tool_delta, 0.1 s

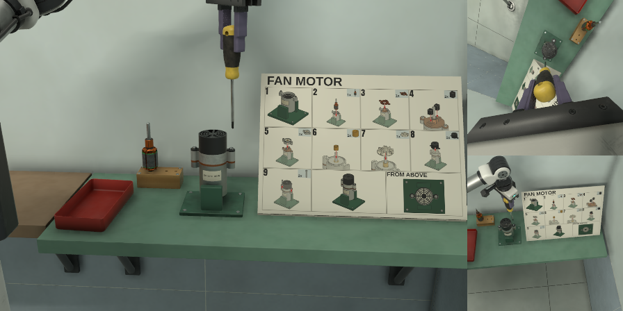R -2 131 985, 0 100 0, -61 -1 79, 33. Camera 472, 0 34 94, 100 0 0

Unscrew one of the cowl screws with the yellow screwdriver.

R500501500500500500491
